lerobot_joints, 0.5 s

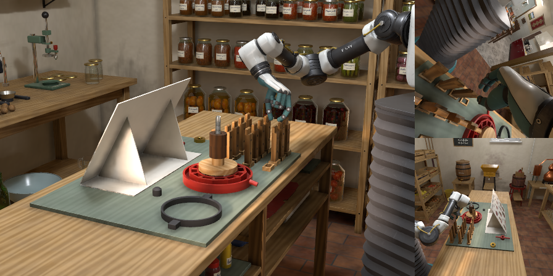R joints 16 56 110 103 -103 -92, 382 -320 171, 26 15 -95, -49 87 0, 16, tips 15 32 124, 24 63 126, 6 62 126, -10 40 66, -22 39 59. Torso joints 415. Base. Camera 1571 1017 639, -54 -79 -29, -82 57 0
{"j1.pos": 16.3, "j2.pos": 55.9, "j3.pos": 110.5, "j4.pos": 103.5, "j5.pos": -103.0, "j6.pos": -92.3, "grip.pos": 16, "thumb_x.pos": 14.5, "thumb_y.pos": 31.8, "thumb_z.pos": 124.5, "index_x.pos": 23.9, "index_y.pos": 62.8, "index_z.pos": 125.8, "middle_x.pos": 6.4, "middle_y.pos": 62.4, "middle_z.pos": 125.6, "ring_x.pos": -9.8, "ring_y.pos": 39.9, "ring_z.pos": 66.1, "little_x.pos": -21.6, "little_y.pos": 38.9, "little_z.pos": 59.4, "t1.pos": 414.6, "forward.pos": 0.0, "left.pos": 0.0, "turn_left.pos": 0.0}

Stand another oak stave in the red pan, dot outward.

{"j1.pos": 16.0, "j2.pos": 55.0, "j3.pos": 110.0, "j4.pos": 102.4, "j5.pos": -103.3, "j6.pos": -92.8, "grip.pos": 17, "thumb_x.pos": 14.6, "thumb_y.pos": 31.7, "thumb_z.pos": 124.5, "index_x.pos": 23.9, "index_y.pos": 62.8, "index_z.pos": 125.8, "middle_x.pos": 6.4, "middle_y.pos": 62.5, "middle_z.pos": 125.8, "ring_x.pos": -9.9, "ring_y.pos": 39.9, "ring_z.pos": 66.0, "little_x.pos": -21.3, "little_y.pos": 38.9, "little_z.pos": 59.4, "t1.pos": 414.6, "forward.pos": -0.1, "left.pos": -0.1, "turn_left.pos": 0.0}
